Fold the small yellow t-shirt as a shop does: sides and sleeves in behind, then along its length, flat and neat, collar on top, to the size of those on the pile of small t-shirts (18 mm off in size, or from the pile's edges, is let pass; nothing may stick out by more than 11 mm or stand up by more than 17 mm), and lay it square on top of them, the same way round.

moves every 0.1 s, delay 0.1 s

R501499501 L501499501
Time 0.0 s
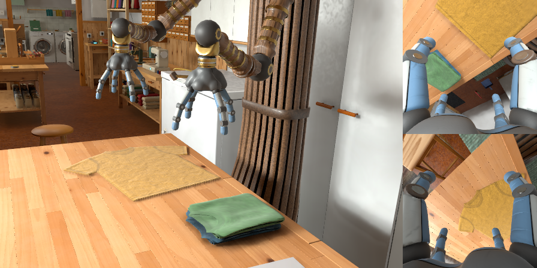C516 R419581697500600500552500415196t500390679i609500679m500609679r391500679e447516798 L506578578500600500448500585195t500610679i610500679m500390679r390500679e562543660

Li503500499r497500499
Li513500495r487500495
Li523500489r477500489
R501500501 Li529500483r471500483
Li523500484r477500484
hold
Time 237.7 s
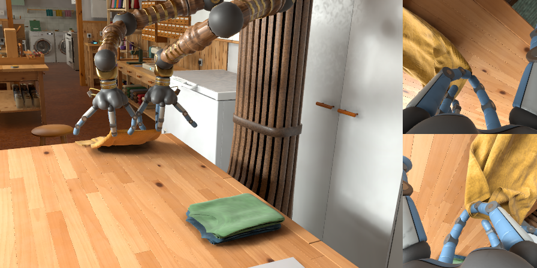C516 R420608637508600504598492518182t500358658i509501674m500560679r490500675e418506734 L462608657492600497598509519191t500651652i509499675m500440679r491500674e522497581

L501500500
hold
R501499501
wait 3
R500499502
R499499502 L499500502
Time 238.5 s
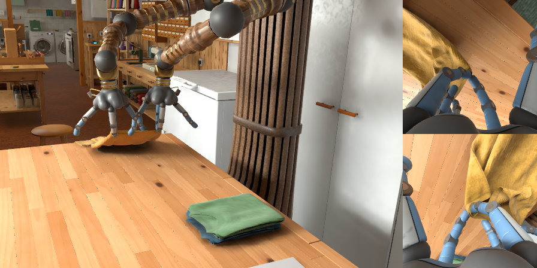C516 R420608637508600504598492518182t500358658i509501674m500560679r490500675e418507734 L462608657492600496598509519191t500651652i509499675m500440679r491500674e522497581

R499499502
hold
L501499502
hold
hold
hold
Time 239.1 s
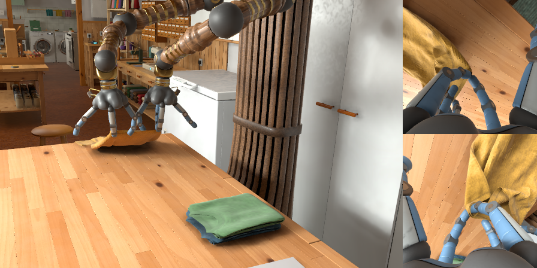C516 R420608637508600504598492518182t500358658i509501674m500560679r490500675e418507734 L461608657492600496598509519191t500651652i509499675m500440679r491500674e521497581

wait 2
L501500501
R500504501e502505496 L501504501e499503501
R501511501e502513496 L501511501e499511501
R501519501e502521496 L501519501e499519501
R501524501e503525496 L501525501e499524501
R500524501e503524496 L500524501e499524501
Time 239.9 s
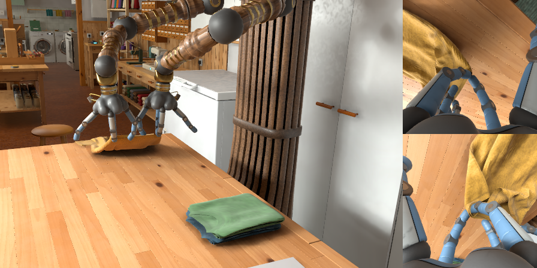C516 R420616637508600504598492518182t500358658i509501674m500560679r490500675e418514734 L461616657492600496598509519191t500651652i509499675m500440679r491500674e521505582

R501521501e502523497 L501521501e500522501
R501518501e502522497 L501518501e500520500
R501515502e501519497 L501515501e499518500
R501509501e500513498 L501509501e499512500
hold
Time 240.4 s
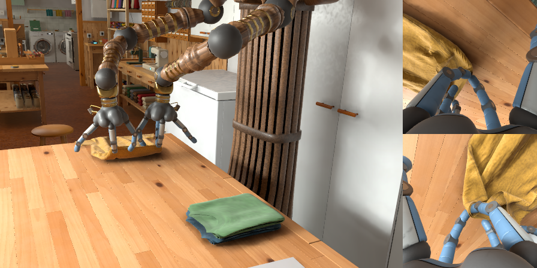C516 R420626637508600504598492518182t500358658i509501674m500560679r490500675e418524734 L461626657492600496598509519191t500651652i509499675m500440679r491500674e521514581

R500499501
hold
hold
hold
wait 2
R501499500 L501500500
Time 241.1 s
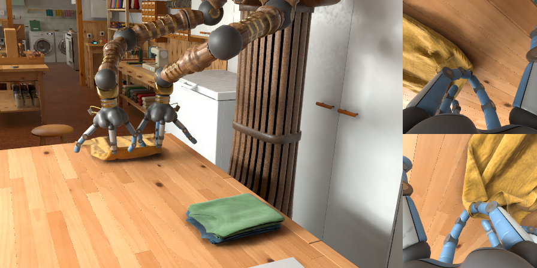C516 R420626637508600504598492518182t500358658i509501674m500560679r490500675e418524734 L461626657492600496598509519191t500651652i509499675m500440679r491500674e521514581

R502499499 L502500499499501500500
R503499496 L503500496
R505500493 L504500494
R506500490 L506500490
R507499488 L507499488
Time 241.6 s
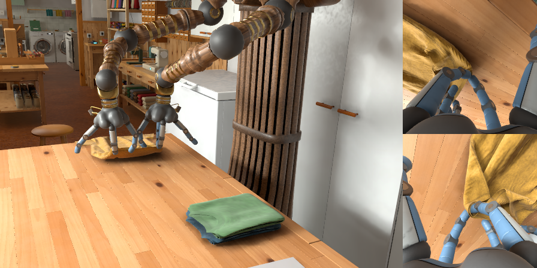C516 R421626633508600504598492518182t500358658i509501674m500560679r490500675e419524731 L463626653492600496598509518191t500651652i509499675m500440679r491500674e524514580

R508499486 L508500485
R510500483 L510500483
R510500483 L510500483e514493491
R510500483 L510500483e513493492
R509500483 L509500483e514494492
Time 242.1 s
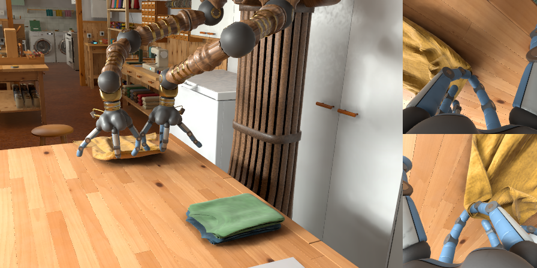C516 R426626624508600504598492518182t500358658i509501674m500560679r490500675e425525722 L468626645492600496598509518191t500651652i509499675m500440679r491500674e532511575

R509500483 L509500483e515495492
R509500483 L509501483e514495493
R509500484 L510501483
R509500484 L509500483
R509500484 L509500484
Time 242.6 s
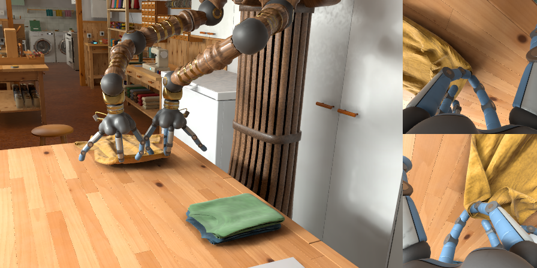C516 R431627614508600504598492518182t500358658i509501674m500560679r490500675e432526712 L472626635492600496598509518191t500651652i509499675m500440679r491500674e541508570

R509500484e518500477 L509501484
R509501484e519499478 L509502484
R509502484e520500478 L509503484
R509504484 L509504484
R509505484 L509505484
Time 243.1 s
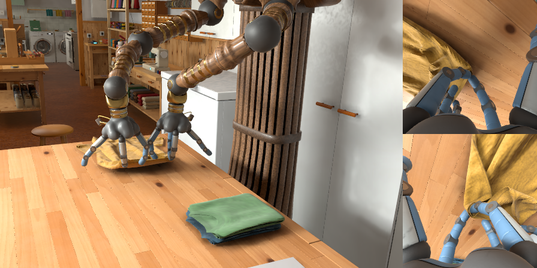C516 R436628604508600504598491518182t500358658i509501674m500560679r490500675e441526701 L478628624492600496598509518191t500651652i509499675m500440679r491500674e550506567

R509506485 L509506484e511498497
R508506487 L508506486e508498498
R506505489 L507506488e507498498
R505504492 L505505492e506502499
R504503495 L504503494e505501499
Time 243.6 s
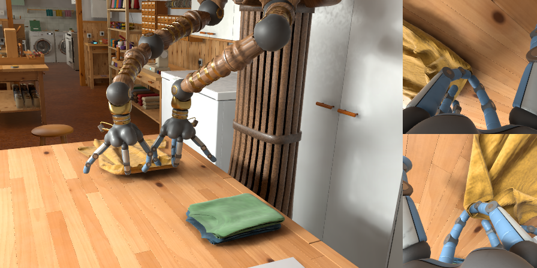C516 R439631597508600504598491518182t500358658i509501674m500560679r490500675e453527691 L481631617492600496598509518191t500651652i509499675m500440679r491500674e555505566

R504502497 L503502497
L502501498
R502499501
hold
hold
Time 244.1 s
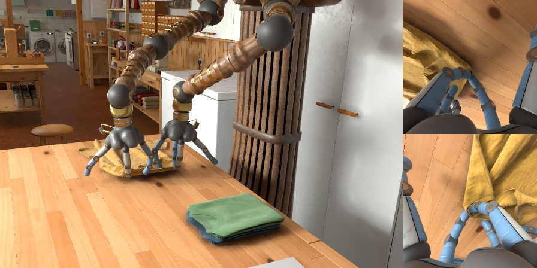C516 R440632595508600504598492518182t500358658i509501674m500560679r490500675e457528689 L482632616492600496598509518191t500651652i509499675m500440679r491500674e556505566

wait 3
R501498504
hold
R500498504
hold
hold
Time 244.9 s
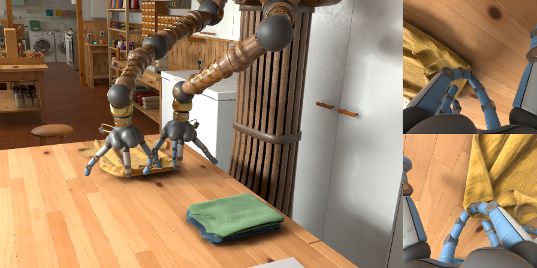C516 R440632595507600504598492518182t500358658i509501674m500560679r490500675e456528690 L482632616492600496598509518191t500651652i509499675m500440679r491500674e556505566

hold
R501500502 L501501501
R501502502 L501504502
R501503503 L501505502
R501503503 L500505501
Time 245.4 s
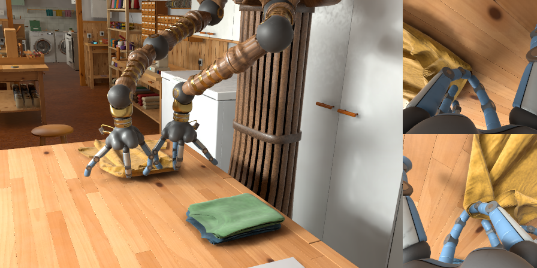C516 R440634595508600504598492518182t500358658i509501674m500560679r490500675e457528689 L482634616492600496598509518191t500651652i509499675m500440679r491500674e556506566

R501503503 L500505501
R501502503 L500504501
L501502502
R501499503 L501500502
hold
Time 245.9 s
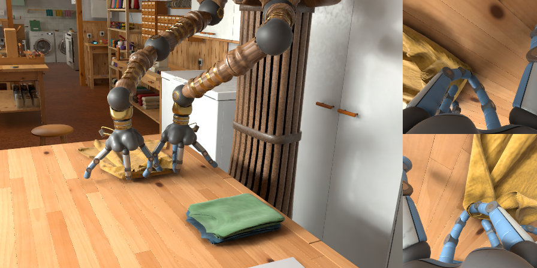C516 R440635595508600504598492518182t500358658i509501674m500560679r490500675e458529689 L482636616492600496598509518191t500651652i509499675m500440679r491500674e556508566

hold
Li496501500r490500504
hold
Lr490500504
Li501500502
Li503500503
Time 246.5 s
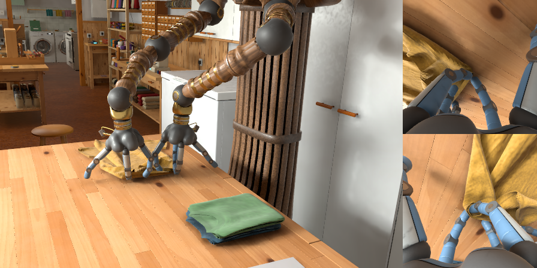C516 R440635595508600504598492518182t500358658i509501674m500560679r490500675e458529689 L482636616492600496598509518191t500651652i506500675m500440679r481500678e556508566

Li503500503
Li504500503
hold
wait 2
L501500502
L502500502
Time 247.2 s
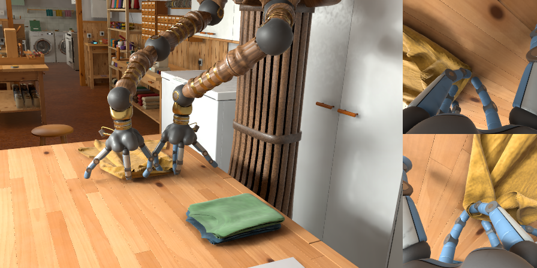C516 R440635595508600504598492518182t500358658i509501674m500560679r490500675e458529689 L482636616492600496598509518191t500651652i508500678m500440679r481500679e556508566

L504500503
L505500504
L507500504
L508500505
L509500505i501501501
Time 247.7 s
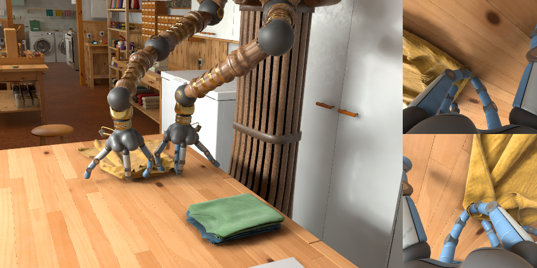C516 R440635595508600504598492518182t500358658i509501674m500560679r490500675e458529689 L484636617492600496598509518191t500651652i509499678m500440679r480500679e558508566

L509500505
L509500505e500499500
L509500506
L509499506
L509500506
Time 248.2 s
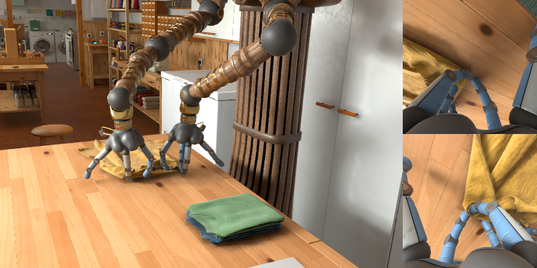C516 R440635595508600504598492518182t500358658i509501674m500560679r490501675e458529689 L489636619492600496598509518191t500651652i508498678m500440679r480500679e560508565

L509500505
L509500505
L509499505
L509499505
L507500505
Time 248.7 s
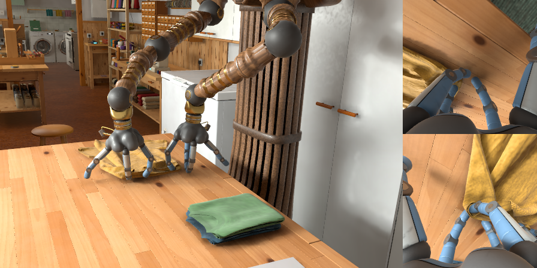C516 R440635595508600504598492518182t500358658i509501674m500560679r490500675e458529689 L494636622492600496598509518191t500651652i509500679m500440679r480500679e564509565

L505500505
L504499503i501501500
Li502501501
L501500501i501500500
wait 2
L500499502
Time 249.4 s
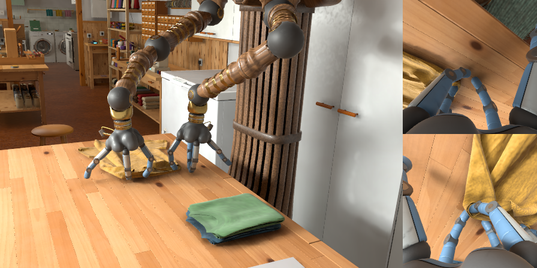C516 R440635595508600504598492518182t500358658i509501674m500560679r490500675e458529689 L496636622492600496598509518191t500651652i510500678m500440679r480500679e565510565

L500499503i500500501
L500500505
L501500507
L502499508
L502499509i503500501
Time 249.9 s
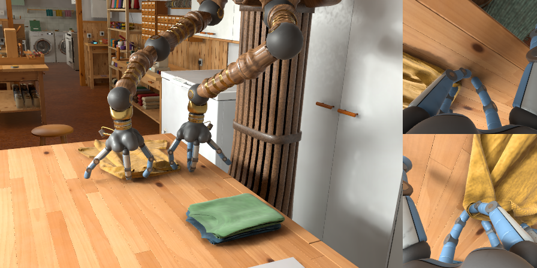C516 R440635595508600504598492518182t500358658i509501674m500560679r490500675e458529689 L496636625492600496598509518191t500651652i509500679m500440679r480500679e564511565

L503500509
L504500508i502500500e496501501
L504500508
L505500508i502501500
L506500507i501501500
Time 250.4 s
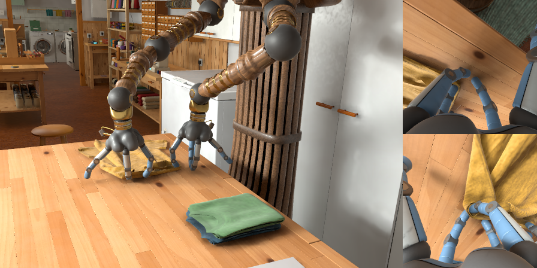C516 R440635595508600504598492518182t500358658i509501674m500560679r490500675e458529689 L498636629492600496598509518191t500651652i511500679m500440679r480500679e563512565

L506499507i500501500
L506499508i499500501
L507500508
L508500507
L508500507i500500499
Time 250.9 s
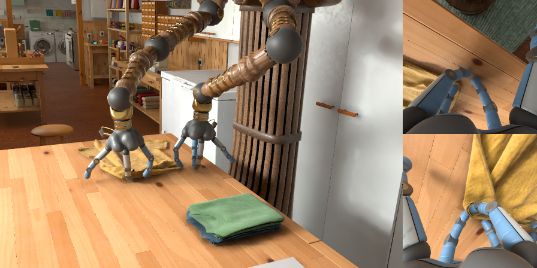C516 R440635595508600504598492518182t500358658i509501674m500560679r490500675e458529689 L501636632492600496598509518191t500651652i509500679m500440679r480500679e565514566

L506500506
L505500505i501500500
L504500504
L503499503
hold
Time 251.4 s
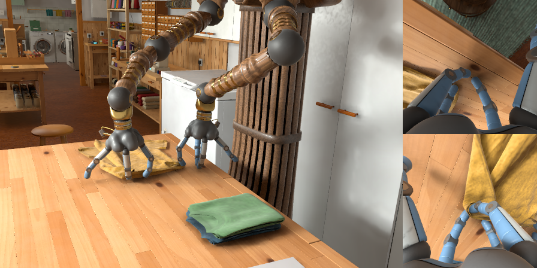C516 R440635595508600504598492518182t500358658i509501674m500560679r490500675e458529689 L503636634492600496598509518191t500651652i510500679m500440679r480500679e566515566

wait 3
Ri501499502r494500501
hold
Rr494500500
Ri502500503r494500500
Ri502500503r494500500
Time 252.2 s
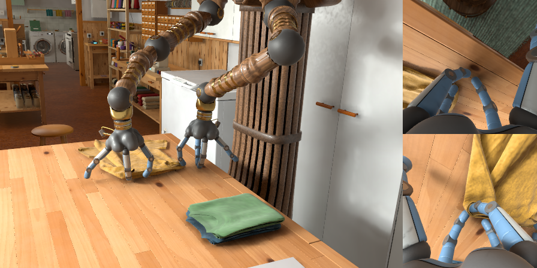C516 R440635595508600504598492518182t500358658i510500677m500560679r483500675e458529689 L503636634492600496598509518191t500651652i510500679m500440679r480500679e566515566

Ri502500502r494500500
Rr494500500
Rr493500500
Rr492500501
Rr491500502
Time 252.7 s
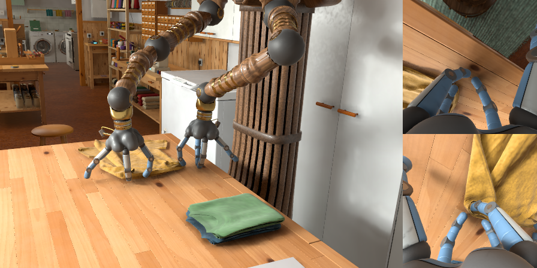C516 R440635595508600504598492518182t500358658i512500679m500560679r475500675e458529689 L503636634492600496598509518191t500651652i510500679m500440679r480500679e566515566

Rr490500502
Rr490500502
Rr490500502
Rr493500501
R502499502 L500499500
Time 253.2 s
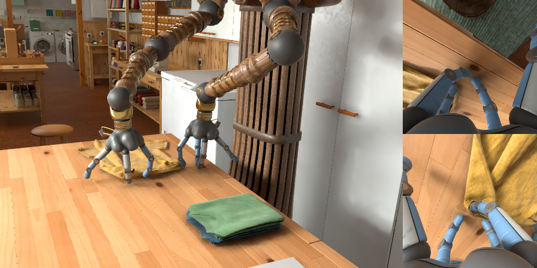C516 R440635595508600504598492518182t500358658i512500679m500560679r461500678e458529689 L503636634492600496598509518191t500651652i510500679m500440679r480500679e566515566

R502499501 L500498500
R503498499 L500496498
R504497498 L500493496
R504497497 L499491495e500488498
R505496496 L499489496e498486498
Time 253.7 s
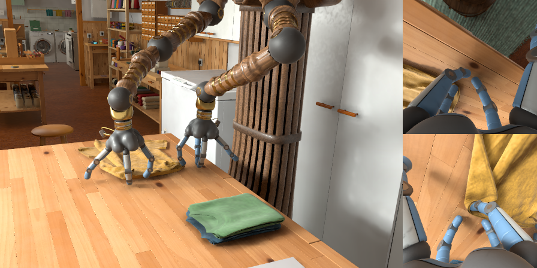C516 R441635593508600504598492518182t500358658i512500679m500560679r458500679e465529685 L503633631492600496598509518191t500651652i510500679m500440679r480500679e566512565

R506495497e533498484 L499486498500499499500
R505492498e524496488 L499483499501498499500
R503485499e508494495 L498481501501497499500
R502478501e480491507 L498479502501497498500
R502470503e460487516 L498477504501497498500
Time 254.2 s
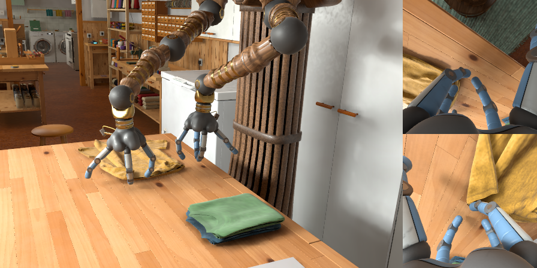C516 R443629589507600504598492518182t500358658i512500679m500560679r458500679e469526681 L503624630494600497597506522191t500651652i510500679m500440679r480500679e566504564

R501463505e460483516 L497476505501496498500
R500462506499498500500 L497475504501496498500
R499464507499497500500 L498475504501497498500
R495466511499497500500 L498477504501497498500
R490466516500497501500 L497478505501496498500
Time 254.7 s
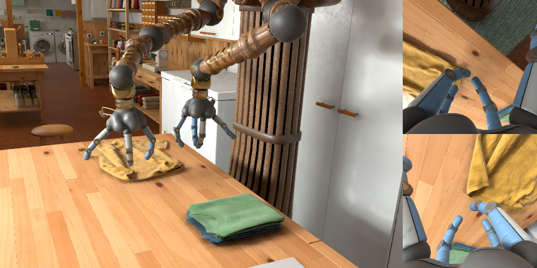C516 R442612591506600503598494521182t500358658i512500679m500560679r458500679e447517692 L501612632497600499596503528191t500651652i510500679m500440679r480500679e565496563

R483467522500496501500 L496478506501497498500e495486500
R479467526499496501500e469481526 L496479506501497498500e494485500
R477469530499497501500e469481529 L496480507
R475470532499496501500e472485528 L495480508500498500500
R474473533500496501500e475486530 L494481510500497500500
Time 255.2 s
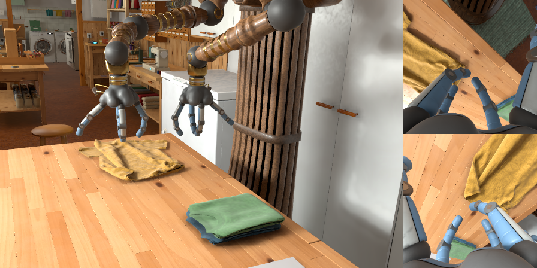C516 R431595604502600501596498528182t500358658i512500679m500560679r458500679e429507709 L499600635500600500594500534191t500651652i510500679m500440679r480500679e562488564

R474476534500496501500 L493482511
R475480533500496501500 L493482512500498500500
R475483531500497500500 L492482512500498500500
R476486531500497500500e485492526 L491482514500498500500
R476487532500496500500e486492525 L490482515500497500500
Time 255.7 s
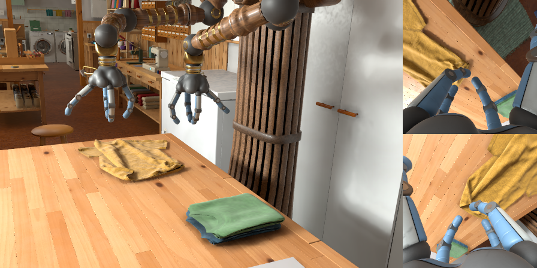C516 R417584620500600500594500534182t500358658i512500679m500560679r458500679e416501727 L495590640500600500593500538191t500651652i510500679m500440679r480500679e556484565

R475488533500496500500e487495526 L490483516
R475489533500497500500e488496527 L489484517500498500500
R476491532500497500500e490497524 L489485516500498500500
R478493529501497499500e492497522 L490487515500498500500
R481495525501498499500e494498518 L492490513e484496506
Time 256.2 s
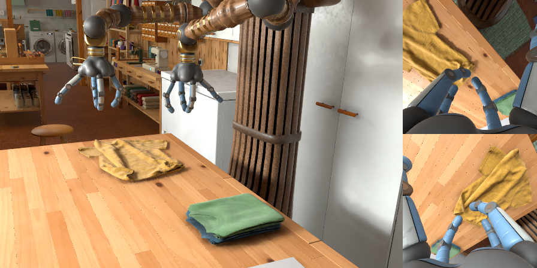C516 R403578637500600499591500541182t500358658i512500679m500560679r458500679e409497743 L488581648500600500591500542191t500651652i510500679m500440679r480500679e546481568

R484497522500498500500e495499516 L494492511500499500500
R487497517e497500512 L494492509500499500500
R490500515501499500500e498503508 L496495508500499500500
R494499510e500501503 L497497505
R497500507e500503503 L499498503
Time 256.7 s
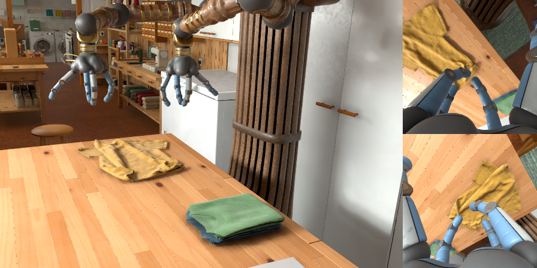C516 R395577647501600500590499544182t500358658i512500679m500560679r458500679e407497751 L485578653500600500590500544191t500651652i510500679m500440679r480500679e541479570

R499498503e501500498
R501501502500499500500e500502497 L502501502
hold
hold
hold
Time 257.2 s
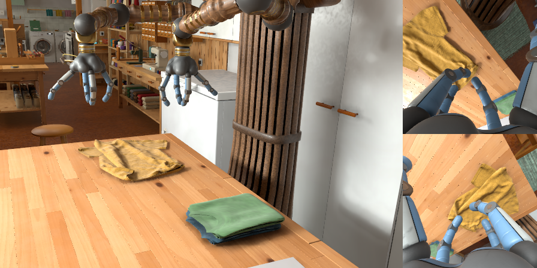C516 R394577648500600500590500544182t500358658i512500679m500560679r458500679e407496752 L485577653500600500590500544191t500651652i510500679m500440679r480500679e540479570

hold
R501501500
R501501500
R501501500
hold
